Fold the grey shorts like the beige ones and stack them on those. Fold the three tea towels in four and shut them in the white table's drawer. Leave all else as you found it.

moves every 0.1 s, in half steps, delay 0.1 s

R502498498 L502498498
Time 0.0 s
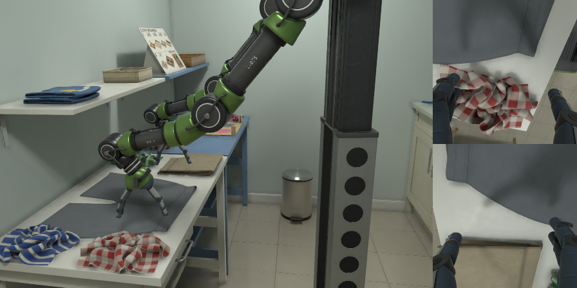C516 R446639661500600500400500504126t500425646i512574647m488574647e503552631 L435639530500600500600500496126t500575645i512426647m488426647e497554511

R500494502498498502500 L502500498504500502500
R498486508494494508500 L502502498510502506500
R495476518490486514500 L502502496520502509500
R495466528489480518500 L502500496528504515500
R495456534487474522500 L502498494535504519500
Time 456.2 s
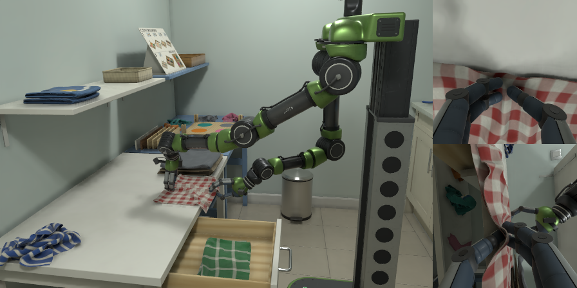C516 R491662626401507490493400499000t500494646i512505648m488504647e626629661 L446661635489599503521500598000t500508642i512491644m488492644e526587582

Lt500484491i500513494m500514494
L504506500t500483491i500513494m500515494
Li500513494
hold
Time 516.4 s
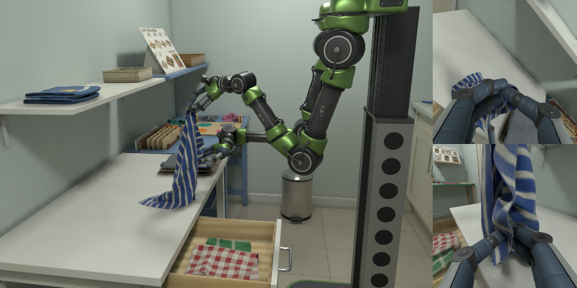C516 R481624626423516438436482575000t500495645i512503647m488503647e597607658 L473566608417555510479453586000t500503641i512496644m488495644e575606558

R517470536520506513500 L502490492469518525500
R517472534520506511500 L502490492471518525500
R517468534520506511500 L502490492471518525500
R517468532522506511500 L502492492469518525500
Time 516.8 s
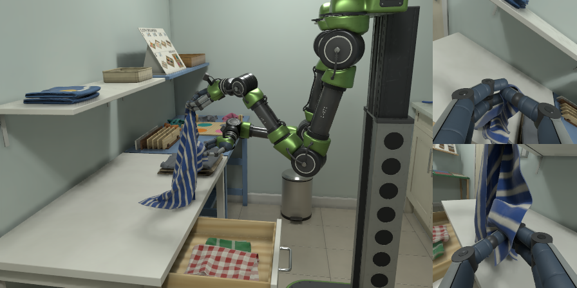C516 R483620632420518443440469574000t500495645i512503647m488503647e602608658 L473564607411544510495467594000t500503641i512496644m488495644e577606556

R515466534522506513500 L502492492469518525500
R513464534522506513500 L502492492469518525500
R513464532520506513500 L500492490469518527500
R513462530520506513500 L500492490469518527500
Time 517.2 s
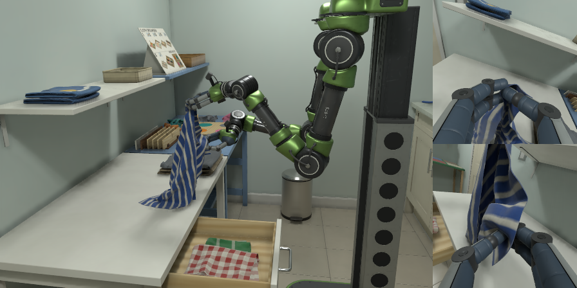C516 R485614638417519448445455571000t500495645i512503647m488503647e605608657 L472563606406533513508485599000t500503641i512496644m488495644e579607554

R513460530520506513500 L502492490469518525500
R511458528520506513500 L502492490469518525500
R511458528520506513500 L502490492469518525500
R509456526520506513500 L500492492469518525500
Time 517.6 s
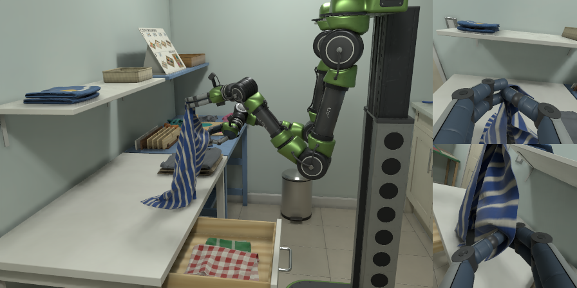C516 R487607643414518453452443567000t500495645i512503647m488503647e607608657 L472562605404521518520506598000t500503641i512496644m488495644e581607552

R509454526522506513500 L500490490469518525500
R507454524522506511500 L500492490469518525500
R507454524522506511500 L500492490471518525500
R505452522520506513500 L502492492469518525500
